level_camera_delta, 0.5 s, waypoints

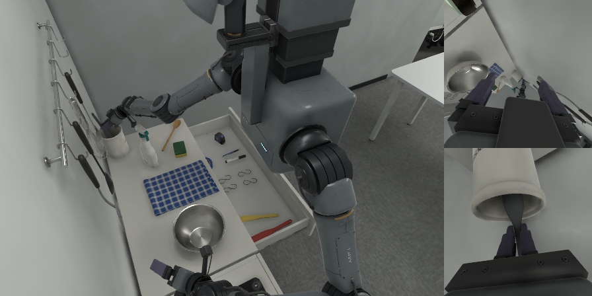R -634 992 1080, -80 60 -8, 10 0 -99, 15. L -169 829 293, -68 54 49, -62 -78 0, 94. Base. Camera 1346, -2 73 68, 100 2 0

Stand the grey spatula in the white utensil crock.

R500506501500500499485 L500500500 B500500500
